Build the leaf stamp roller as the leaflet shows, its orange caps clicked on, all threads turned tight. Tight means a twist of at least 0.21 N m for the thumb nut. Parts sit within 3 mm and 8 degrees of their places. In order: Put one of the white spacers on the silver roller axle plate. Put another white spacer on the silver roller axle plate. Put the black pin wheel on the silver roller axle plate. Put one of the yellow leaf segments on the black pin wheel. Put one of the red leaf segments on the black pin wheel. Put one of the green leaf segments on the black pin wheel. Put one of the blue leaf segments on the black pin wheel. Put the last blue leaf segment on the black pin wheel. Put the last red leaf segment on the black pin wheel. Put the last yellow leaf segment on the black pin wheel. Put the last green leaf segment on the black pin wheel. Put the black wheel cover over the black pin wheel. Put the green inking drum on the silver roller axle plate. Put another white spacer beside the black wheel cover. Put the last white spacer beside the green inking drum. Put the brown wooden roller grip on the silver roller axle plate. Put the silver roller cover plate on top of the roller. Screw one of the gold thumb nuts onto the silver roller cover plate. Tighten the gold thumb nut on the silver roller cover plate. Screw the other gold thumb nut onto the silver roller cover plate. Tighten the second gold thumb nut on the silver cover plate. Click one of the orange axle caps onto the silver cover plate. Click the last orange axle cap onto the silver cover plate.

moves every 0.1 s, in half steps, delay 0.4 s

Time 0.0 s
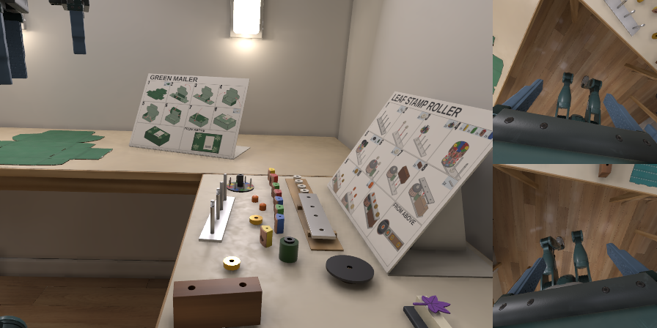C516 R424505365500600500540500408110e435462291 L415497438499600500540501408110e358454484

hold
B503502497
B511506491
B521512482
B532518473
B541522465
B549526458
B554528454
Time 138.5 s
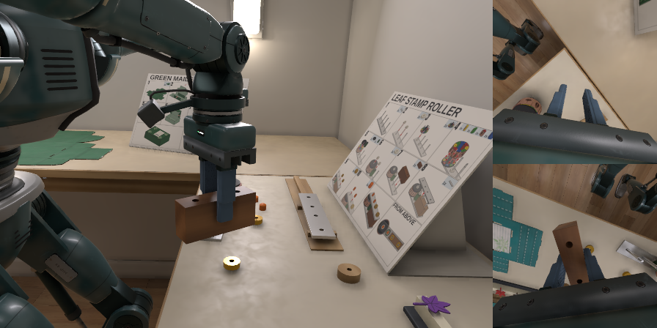C516 R489548369500600500439500579031e452478301 L486549498500600500577500564030e429480544

R491500610500446500500e550500594
R493506596502452501500e539506585
R496512577503462499500
R498514549503476499500
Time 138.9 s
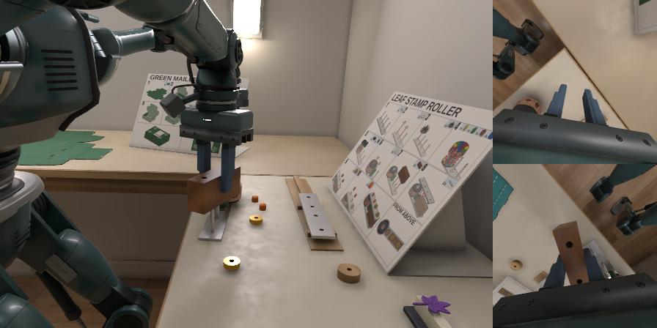C516 R486548394500600499410501544031e467476320 L486549498500600500577500564030e429480544

R498512528500488500500
R499508512500496500500
R499504504
hold
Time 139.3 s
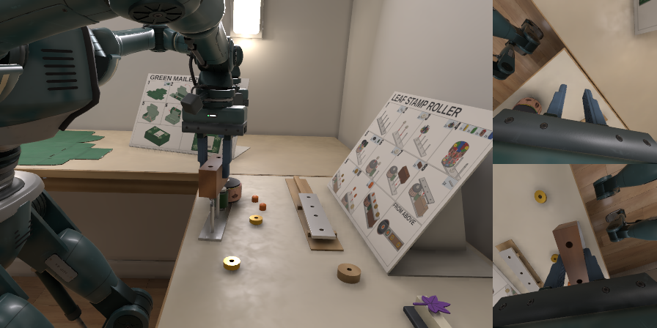C516 R484550413500600500401500512031e476476338 L486549498500600500577500564030e429480544

R500500500
hold
hold
R500502500
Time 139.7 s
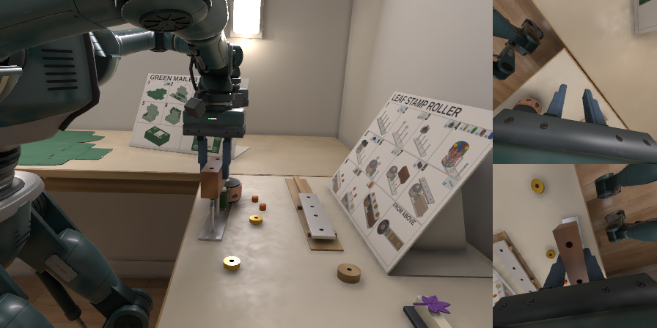C516 R484552416500600500400500509031e477478342 L486549498500600500577500564030e429480544

R503504499500498500500
R503508499
R503510499
R500512500
R500510500
R500508500
hold
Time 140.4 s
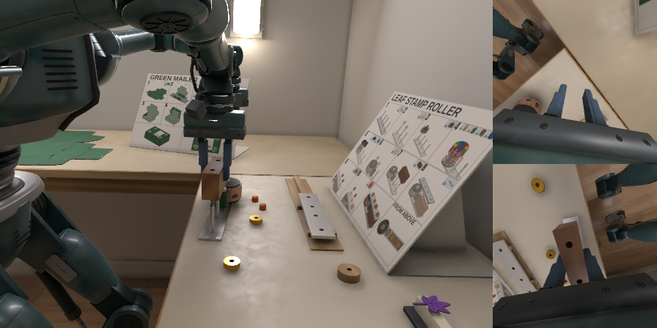C516 R484553416500600500400500509031e477478342 L486549498500600500577500564030e429480544

hold
hold
R500510500
R500524500
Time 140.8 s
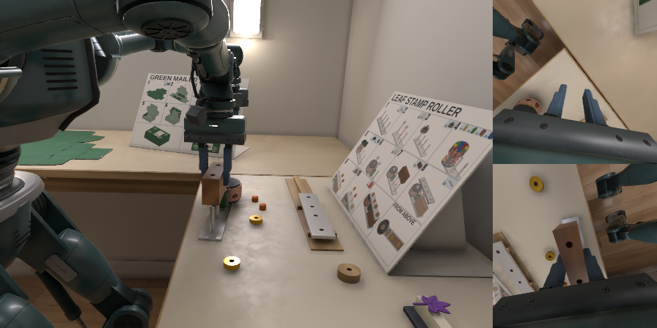C516 R484555416500600500400500509031e477480343 L486549498500600500577500564030e429480544

R500540500
R500552500
R500570500
R498572499 L504504501500500500500
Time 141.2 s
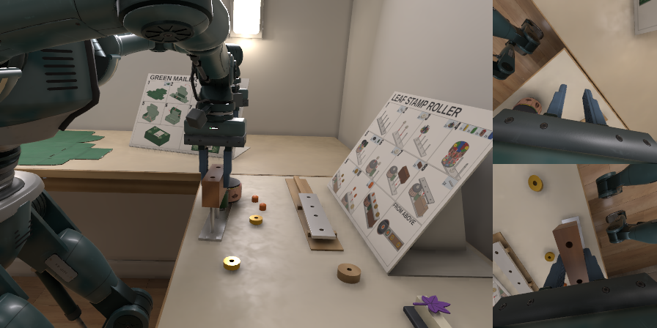C516 R484557416500600500400500509031e478480343 L486549498500600500577500564030e429480544

R499566497 L503502499
R498548496
R498538496
hold
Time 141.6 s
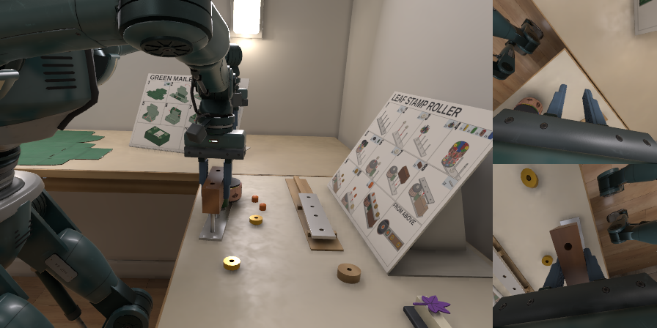C516 R484563416500600501400500509032e478484343 L486549498500600500577500564030e429480544

hold
hold
R498516496496500502500
R499508497494500501500
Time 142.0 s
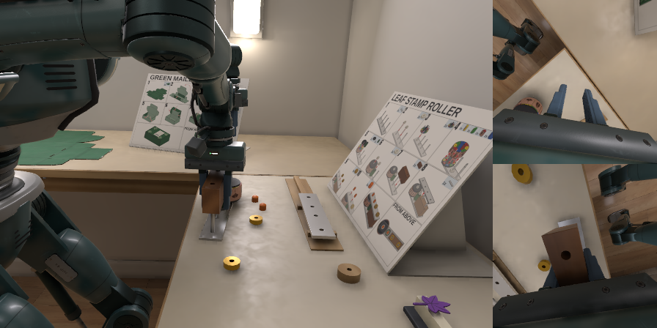C516 R484568416501600501400501509032e479487344 L486549498500600500577500564030e429480544

R499502497492500502500
R501494498487498501500
R500490500487498501500
R500490500490498500500
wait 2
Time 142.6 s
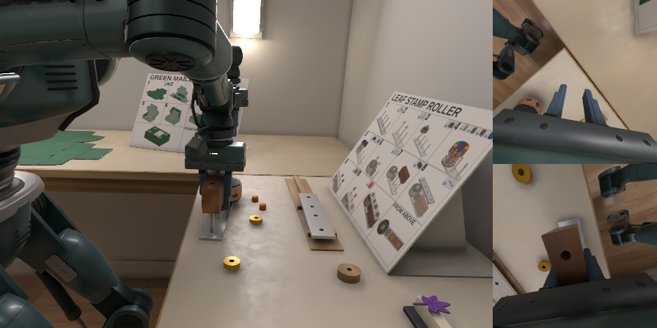C516 R484568416500600500400500509032e479487345 L486549498500600500577500564030e429480544

hold
R500500500
R500504500e499494504
R500508500
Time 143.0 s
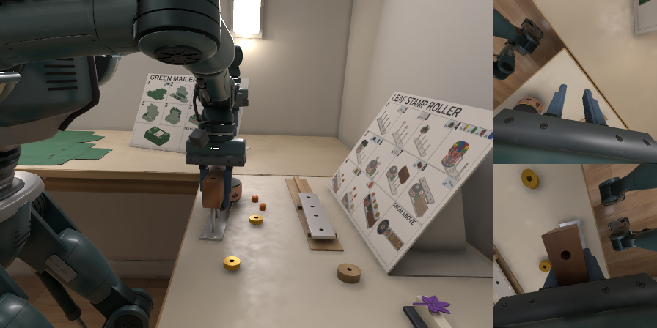C516 R484566416500600492400500507032e480485349 L486549498500600500577500564030e429480544

R500510500
R500512500
R500500500
hold
hold
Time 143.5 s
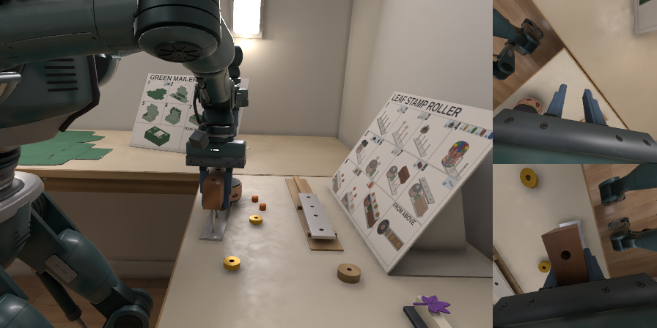C516 R485567416500600492400500507032e479485350 L486549498500600500577500564030e429481544

hold
hold
hold
hold
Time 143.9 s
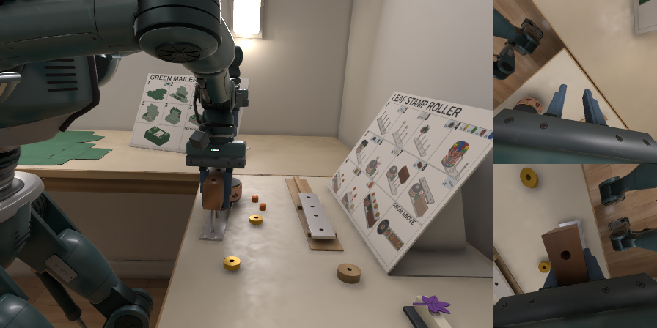C516 R485567416500600492400500507032e479485350 L486549498500600500577500564030e429481544

hold
R500504500
hold
R498506499
hold
R500506500
hold
R500504500
hold
R501504498
R499504497
hold
R497504498
R497504501
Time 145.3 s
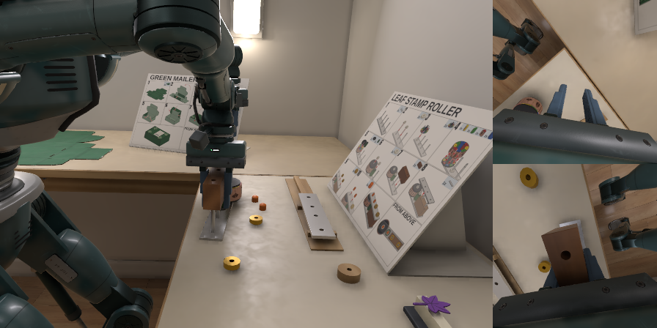C516 R485567416500600492400500507032e479485350 L486549498500600500577500564030e429481544

hold
R500502500
hold
R500504500
R500504500
R500506500
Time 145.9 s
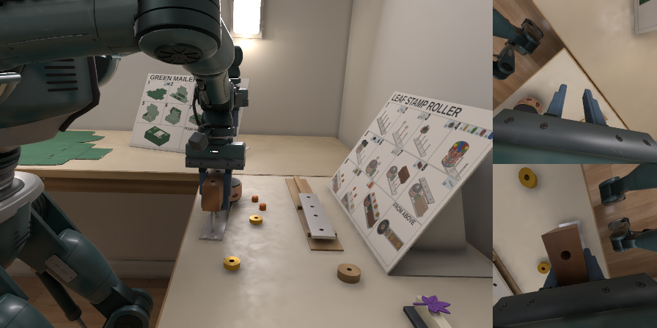C516 R484568416500600492400500507032e479485350 L486549498500600500577500564030e429481544

R500504500
R500504500
R500504500
R500506500
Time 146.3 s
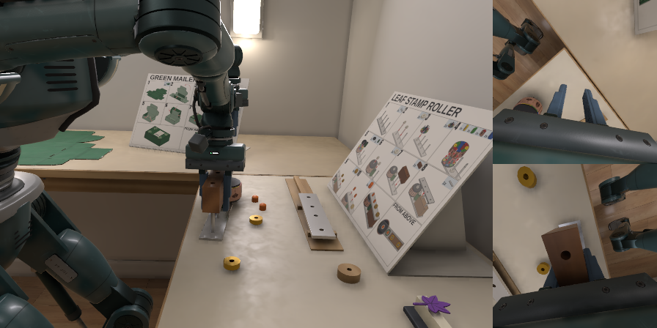C516 R484569416500600492400500507032e480486350 L486549498500600500577500564030e429481544

R500506500
R500504500
R500504500499500502500
R500506500
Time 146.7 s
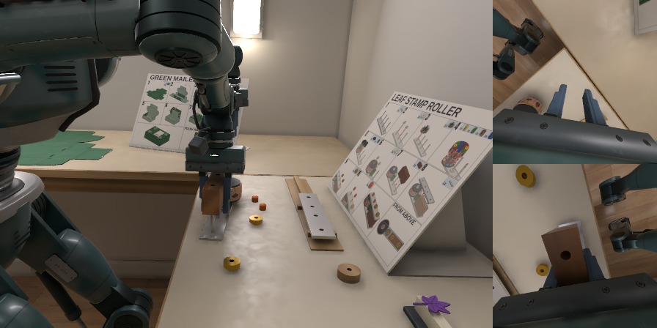C516 R484570416500600492400500507032e480486350 L486549498500600500577500564030e429481544

R500506500
R500504500
R500504500
R500504500
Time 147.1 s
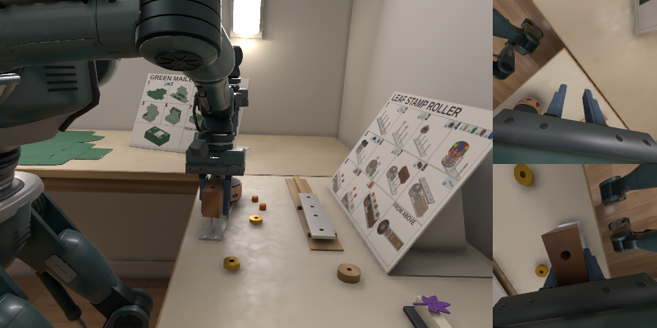C516 R484571416499600492400500507032e480487350 L486549498500600500577500564030e429481544

R500504500
R500504500
R500504500
R501506498
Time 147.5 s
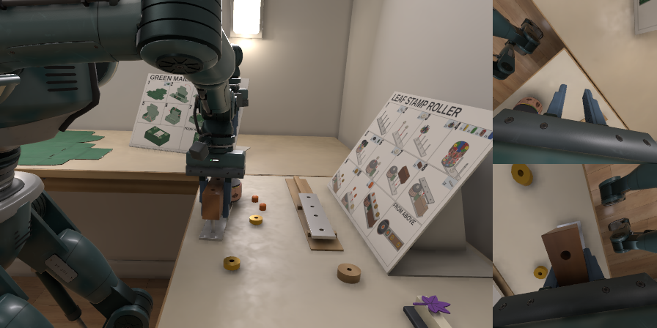C516 R484572416499600492400500507032e480488351 L486549498500600500577500564030e429481544

R501506498
R498504499
R498504499
R500506500498500499500
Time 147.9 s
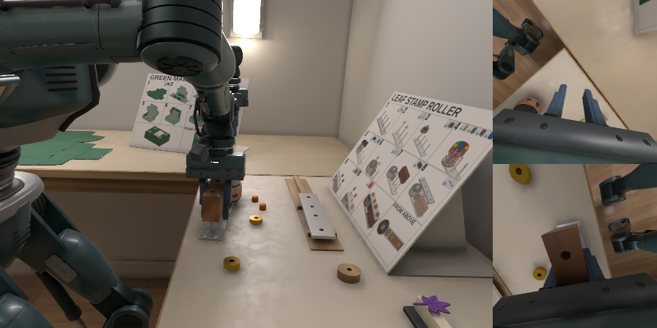C516 R484573416499600492400500507032e480489351 L486549498500600500577500564030e429481544

R500506500
R500504500
R500504500
R500504500
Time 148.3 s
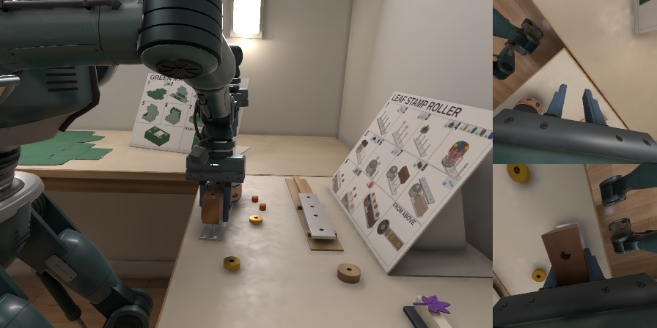C516 R484574416499600492400500507032e480489351 L486549498500600500577500564030e429481544

R500504500
R500504500
R500504500
R500504500
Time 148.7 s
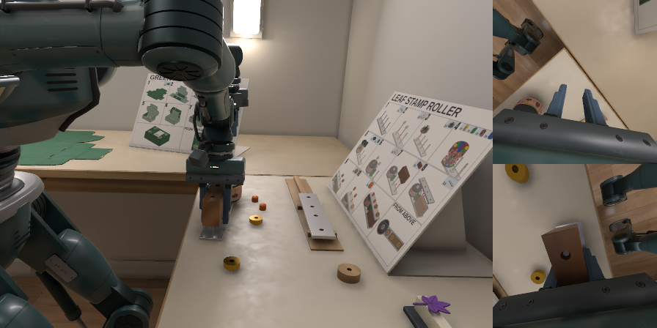C516 R484576416500600491400500507032e480490351 L486549498500600500577500564030e429481544

R500504500
R500506500
R500508500
hold
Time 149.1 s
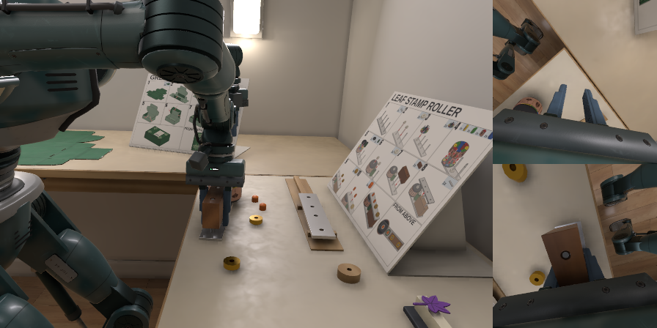C516 R484577416500600491400500507032e480490352 L486549498500600500577500564030e429481544

R500506500499500502500
R498504499
hold
R498504499501500503500
R500500500500500500500 L500500500
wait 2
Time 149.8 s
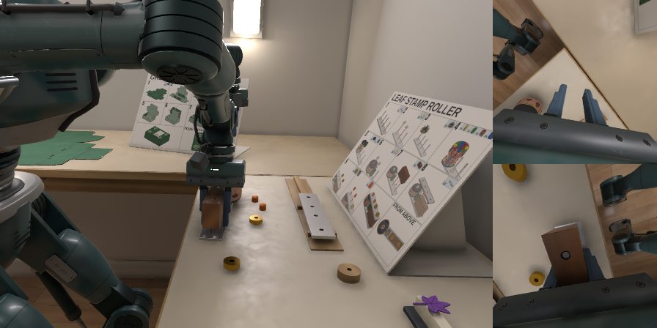C516 R484577416499600491400500507032e480491352 L486549498500600500577500564030e429481544

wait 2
R500500500500500500510 L508500488500504500524
R500498500500500500508 L519500472500508500500
R500488500 L538500448500514500500
R500474500 L552500427500520500500
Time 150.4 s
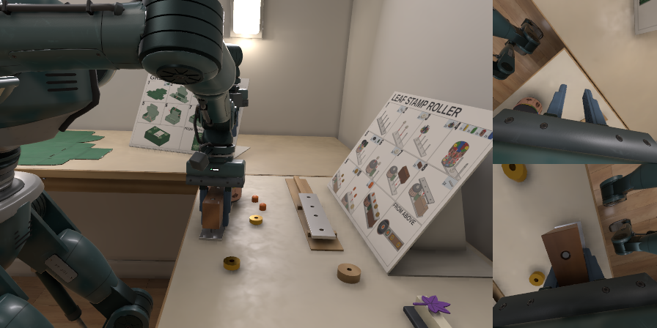C516 R484577416499600491400500507032e480491352 L486549498500600500577500564030e429481544

R500450500 L564500408500524500500
R499430497 L567500401500526500500e591482419
R502412487 L572500397500528500500
R501410469502500501500 L572498397499528497500
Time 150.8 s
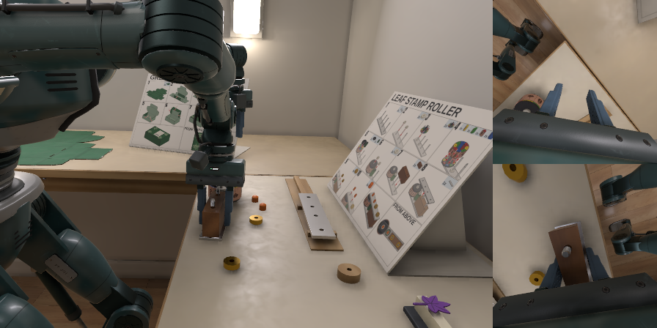C516 R484576416499600491400500507040e480490351 L490549492500600500581500559049e436479541

R504438437503500499500 L572500397498528499500
R507472408503500499500 L570500400498528499500
R508490392504500501500 L572502397501528498500
R509494390e450498396 L571506398501528498500
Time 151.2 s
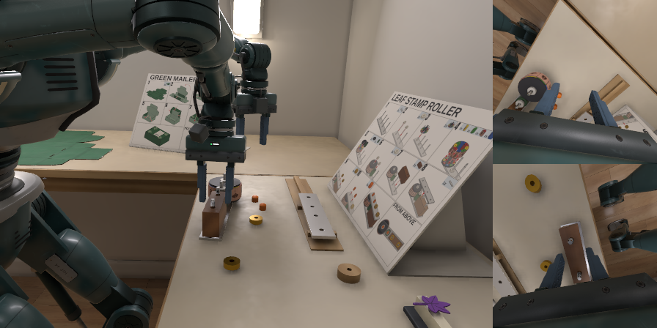C516 R484562414499600491400500507040e479482348 L505549472499600501590500543054e455475524

R509494387503500499500e440498399 L569522402498528499500
R508492392503500499500 L564538413498526499500
R508492392504500501500 L549552434499522497500
R507492389 L536560454499518497500
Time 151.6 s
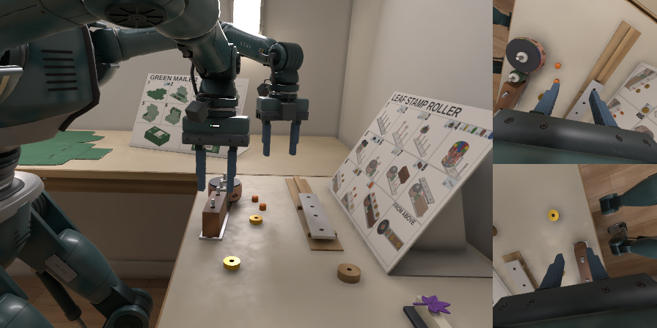C516 R486553397500600494400500507040e472478329 L521550450499600500597500523054e470479502

R506494391503500499500 L522550479501512498500
R508494395503500499500 L511534491501506498500
R508494406503500499500 L504516498
R506494424502500501500e450506471
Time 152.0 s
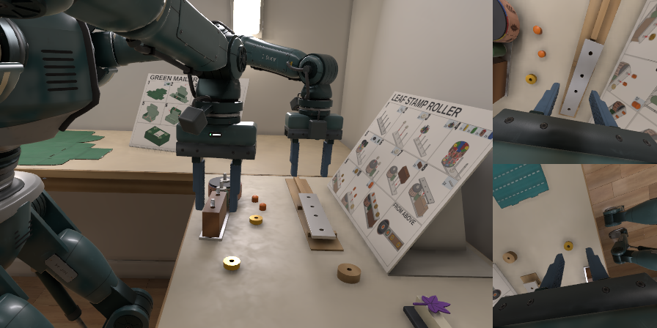C516 R489551373500600497400500507040e458479307 L534557431499600500600501504054e477489477

R504494447
R503496471
R502500487
hold
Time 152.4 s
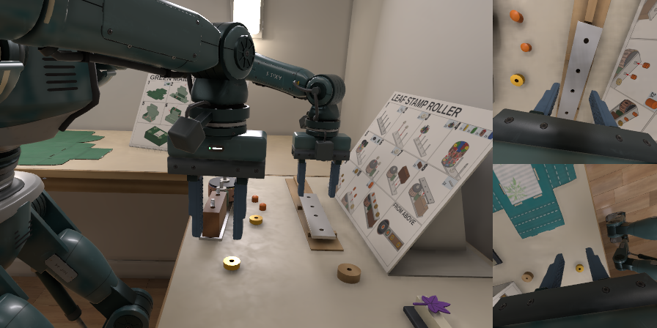C516 R491550351500600500400500507040e442484293 L537565428500600500600500498054e477495470

hold
R500500500
L500502500500502500500
L500510500
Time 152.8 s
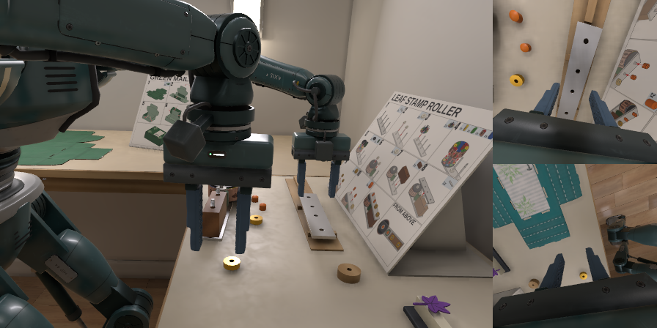C516 R491549343500600500400500507040e437484291 L537565428500600500600500498054e477495470

L500520500
L500532500
L498542499500502500500
L498540499
L500532500
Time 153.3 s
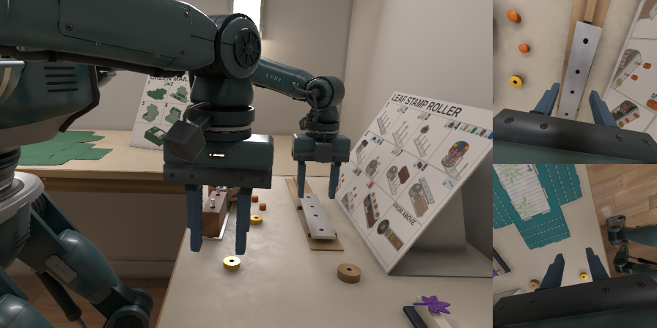C516 R491549343500600500400500507040e437484291 L537566428500600500600500498054e477495470

L502520501
L500514500
L501508498
hold
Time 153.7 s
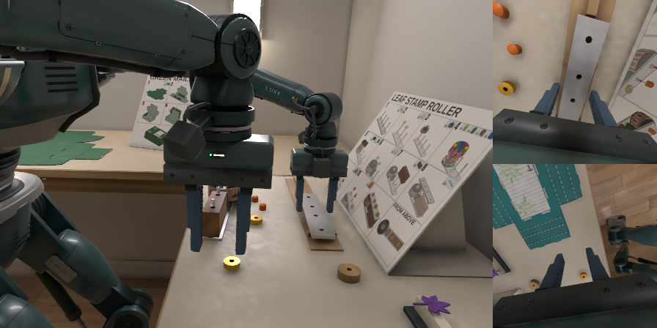C516 R492549343500600500400500507040e437484291 L536574428500600500600500497054e477500469

L500500500
hold
L500498500500500500460
L500498500500500500460
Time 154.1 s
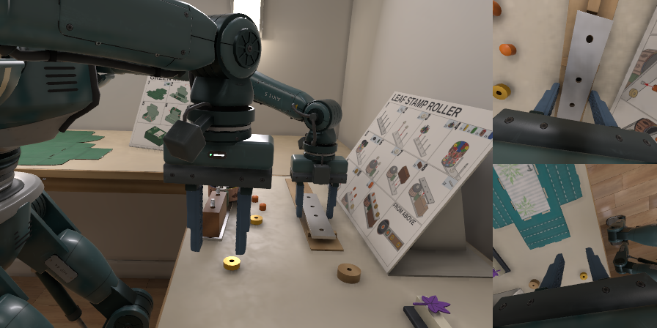C516 R492549343500600500400500507040e437484291 L537577428500600500600500497054e476502468

L500500500500500500460
L500500500500500500460
L500498500500500500490
L500490500500500500490
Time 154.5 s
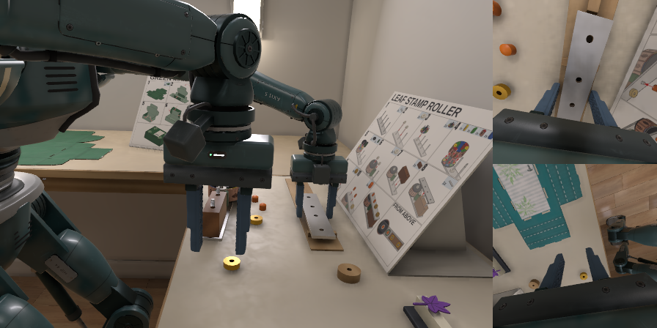C516 R492549343500600500400500507040e437484291 L537577428500600500600500497049e476502468

L500474500500500500490
L500448500
L493428500500502500500
L468420500e500430546
L440428500500504500500e497426565
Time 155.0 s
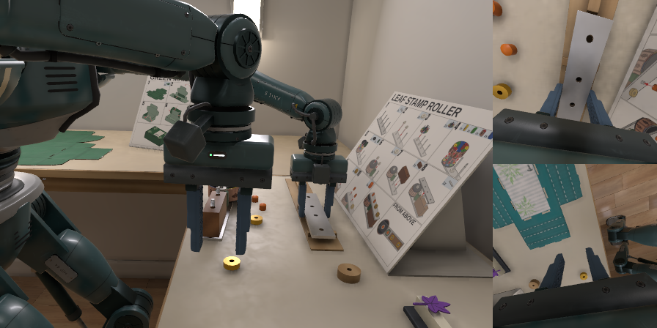C516 R492549343500600500400500507040e437484291 L537576428500600500600500497043e476502468

L416452503
L402478502499504502500
L395494502
L398500501501504503500
